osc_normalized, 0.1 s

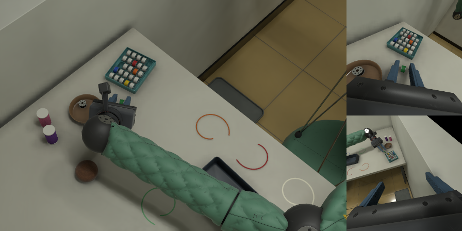R 495 -498 309, 70 30 -64, 45 -89 8, 110. L 854 -117 32, -33 -75 -58, -92 40 0, 27. Camera 924 560 1135, -16 -47 -87, -97 22 5

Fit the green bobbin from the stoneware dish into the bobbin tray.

[0.000, 0.000, 0.000, 0.000, 0.000, 0.000, -1.00, 0.000, -0.001, -0.002, 0.000, 0.000, 0.000, 0.85]
